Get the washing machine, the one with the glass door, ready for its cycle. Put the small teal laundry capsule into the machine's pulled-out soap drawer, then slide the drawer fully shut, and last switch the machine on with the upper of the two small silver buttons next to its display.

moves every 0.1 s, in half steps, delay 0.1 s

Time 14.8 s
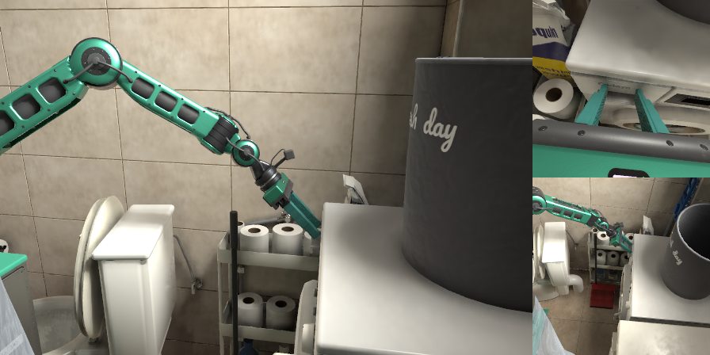C517 R534608488569571489484500401053e400501479

R464498482501500497460
R449498468499500498460
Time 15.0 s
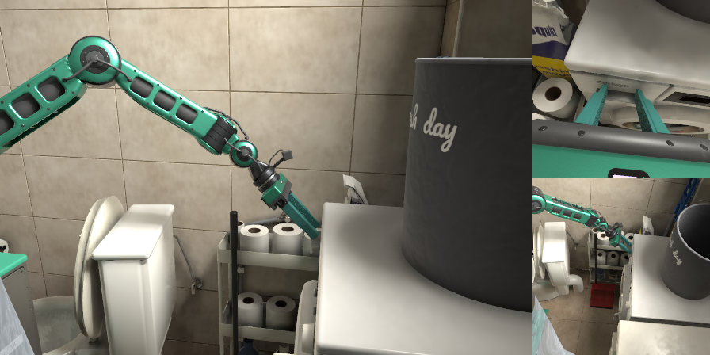C517 R531608486570571489484500401053e398498479

R445500449500500500500
R456498426501500502460e489474474
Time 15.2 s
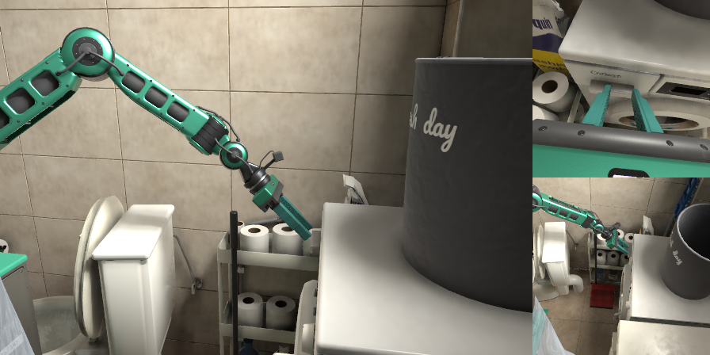C517 R525608481570570489484500401013e395493477

R468498403
R476500396
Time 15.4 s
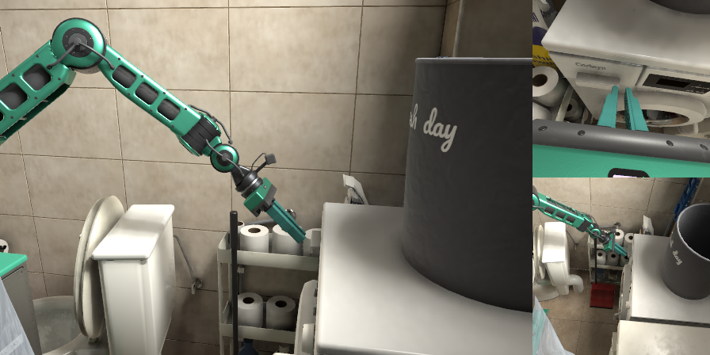C517 R521608470570571489484500401013e394490471

R477500393
R477498390500500500500
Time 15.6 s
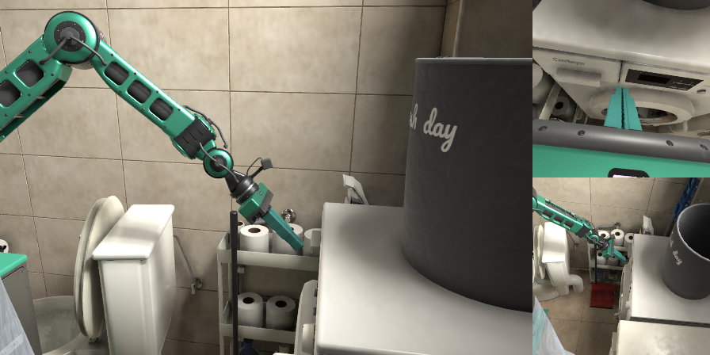C517 R519608458570571489484500401000e394487466

R478500392
R477498390
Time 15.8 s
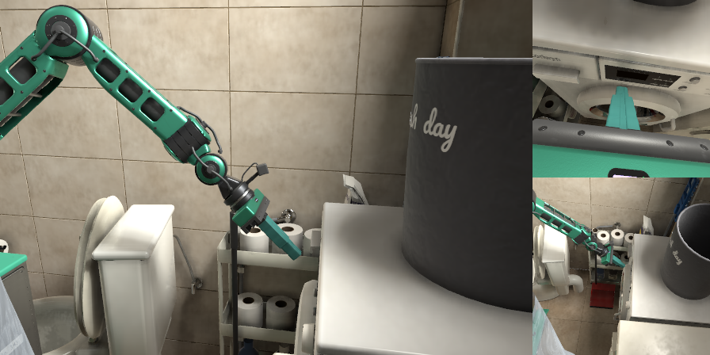C517 R517608447570570489484500401000e394486460

R478498388
R478500392
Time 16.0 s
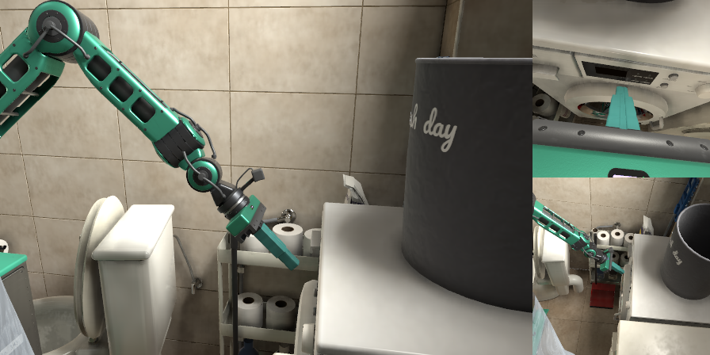C517 R514608435570570488484500401000e394485454

R480500398
R489498411
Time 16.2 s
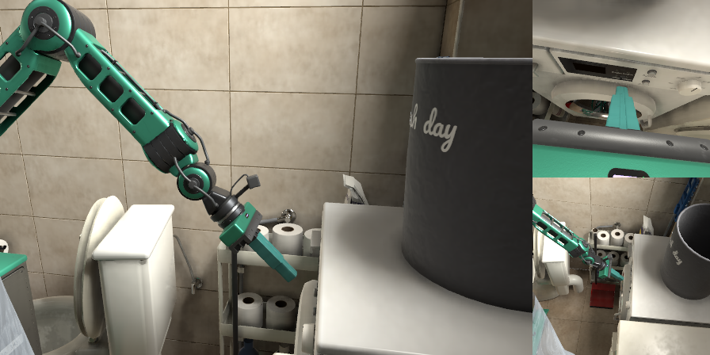C517 R512608424570571488484500401000e394484449

R503498431
R520500458
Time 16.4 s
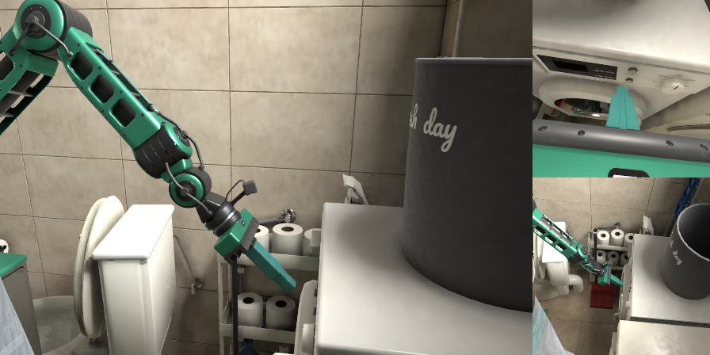C517 R513608416570571489484500401000e395485445

R531500477
R532500488
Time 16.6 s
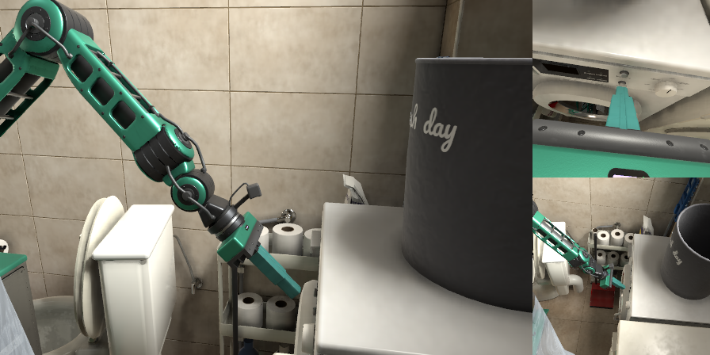C517 R516608413570571489484500401000e397487443

R528498493
R523500496
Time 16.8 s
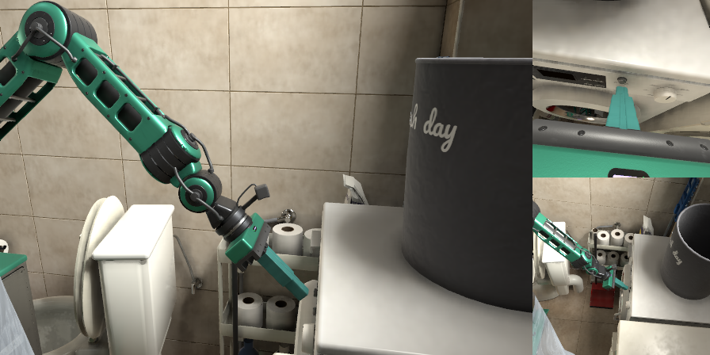C517 R519608412570571489484500401000e399489443

R519500496
R512498497
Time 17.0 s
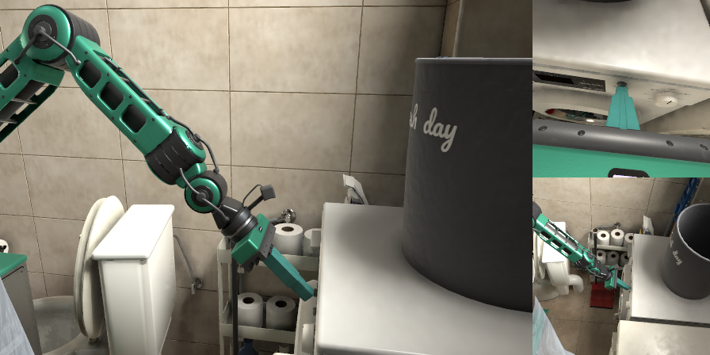C517 R521608412570571489484500401000e399490443

R506498499
R496498500
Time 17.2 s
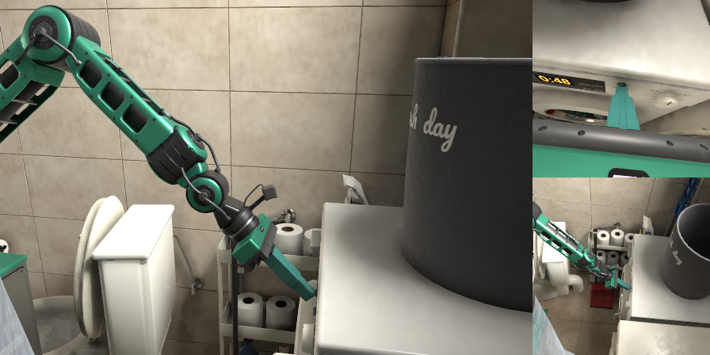C517 R521608412569571489484500401000e399490443

R483498503
R476500503
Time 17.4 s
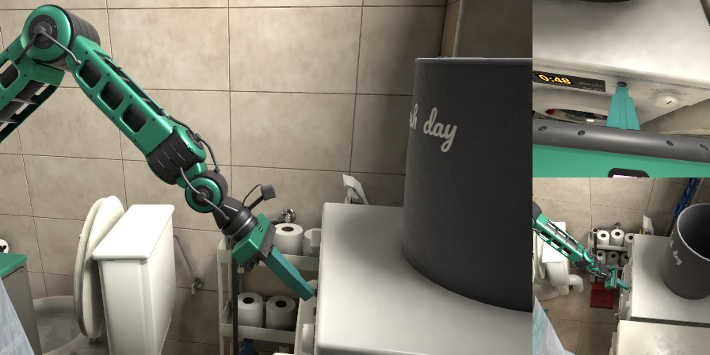C517 R519608413570571489484500401000e399489443

R478500502
R487500501
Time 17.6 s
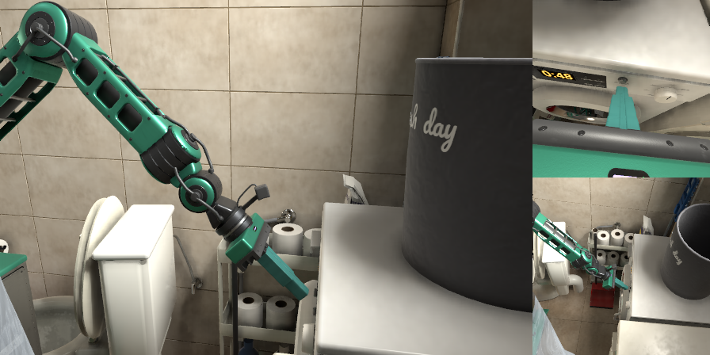C517 R517608413570570489484500401000e397487443

R495500499
hold
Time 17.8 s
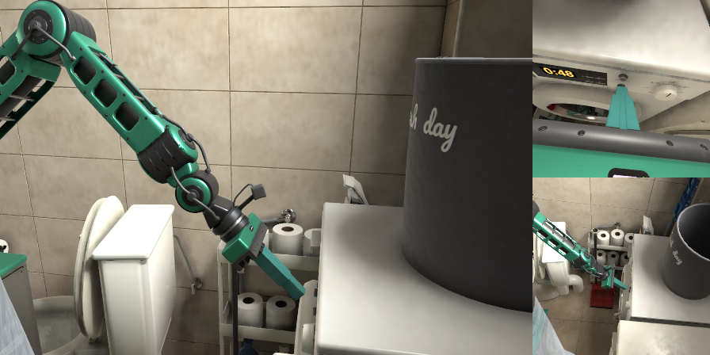C517 R516608413570571489484500401000e397487443

hold
R482488501500500500540
R464476505500500500540
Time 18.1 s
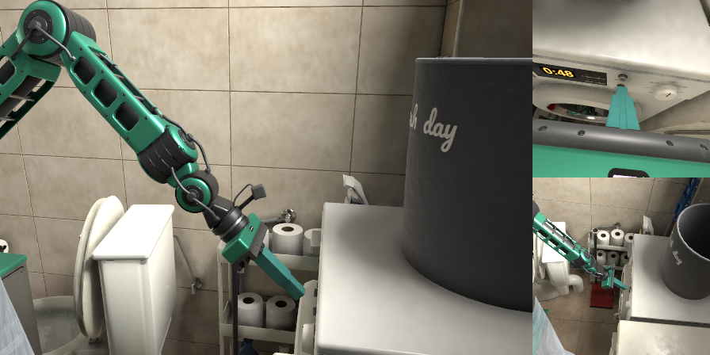C517 R516608413570571489484500401000e396486444

R444462507500500500540
R432460507500500500540
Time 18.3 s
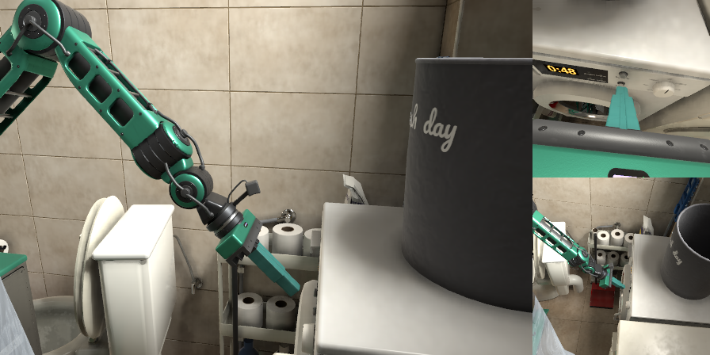C517 R511605414570570489484500401000e391481444

R431456508500500500540
R433460509501500502540e441454509
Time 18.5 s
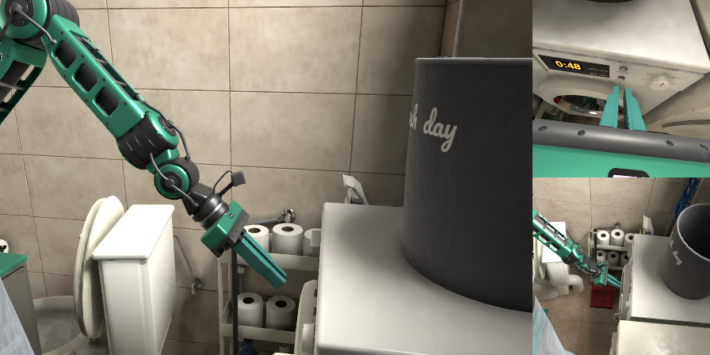C517 R503600415570570488484499401039e384475445

R448468507501500502540
R466478501501500502540
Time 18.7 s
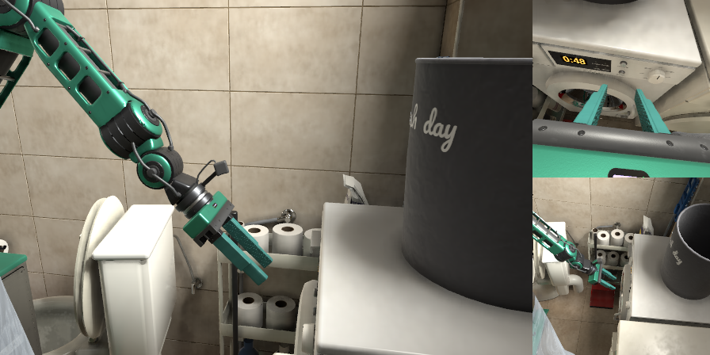C517 R496595416570570489484500401079e378471444

R483490503501500502540
R495496499500500500523
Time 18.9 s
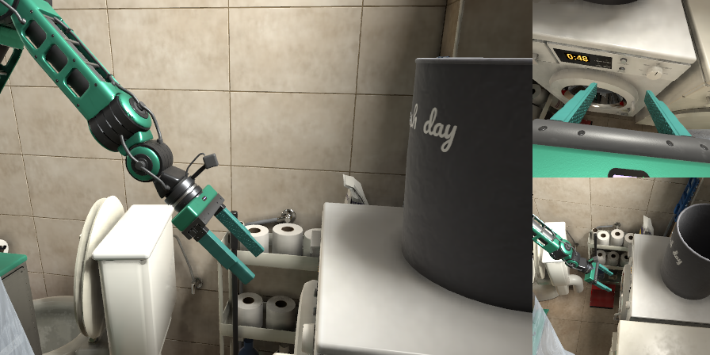C517 R493593417570571489484500401119e376469444

hold
hold
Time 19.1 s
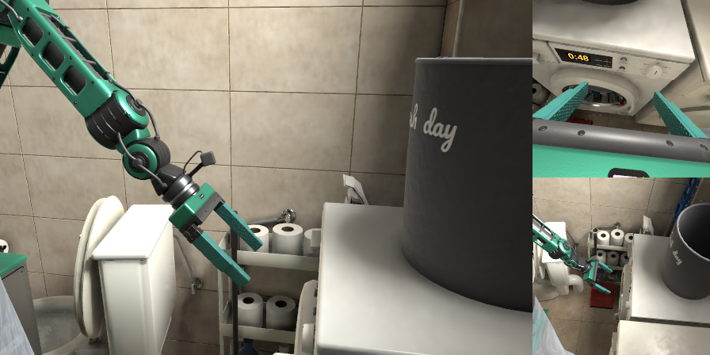C517 R493593417570570489484500401128e376469444

hold
hold
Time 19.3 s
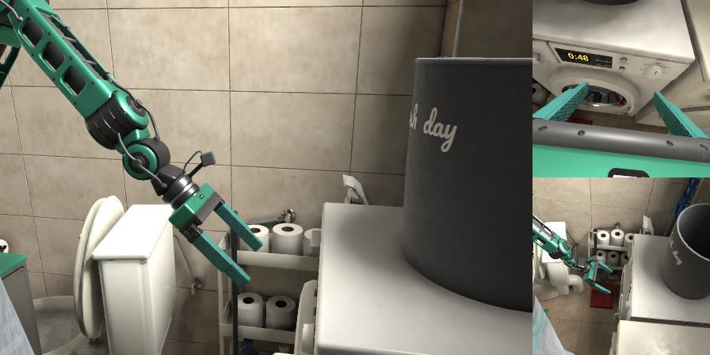C517 R493593417570570489484500401128e376469444

hold
hold
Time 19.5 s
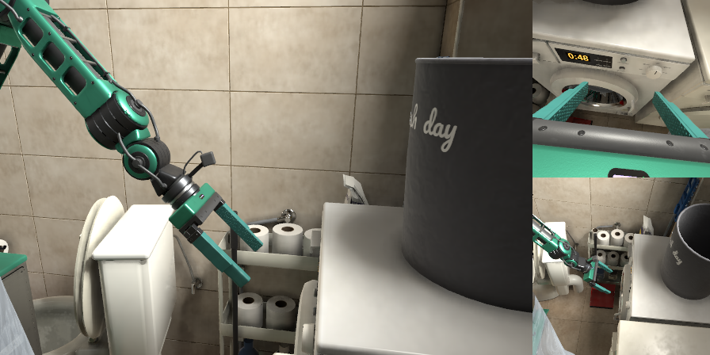C517 R493593417570570489484500401128e376469444

hold
hold
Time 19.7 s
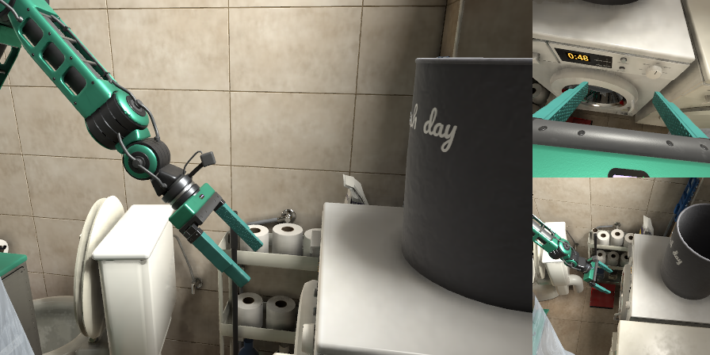C517 R493593417570570489484500401128e376469444

hold
hold
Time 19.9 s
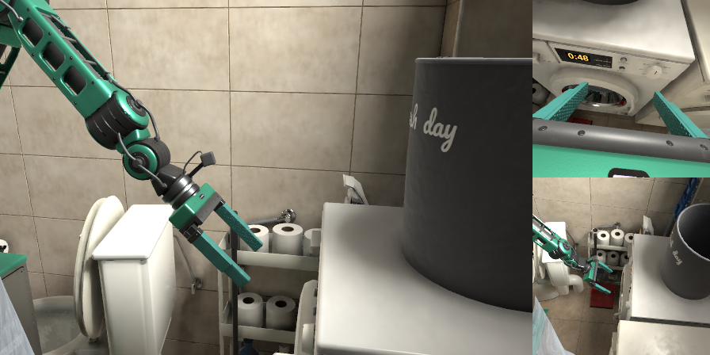C517 R493593417570570489484500401128e376469444

done
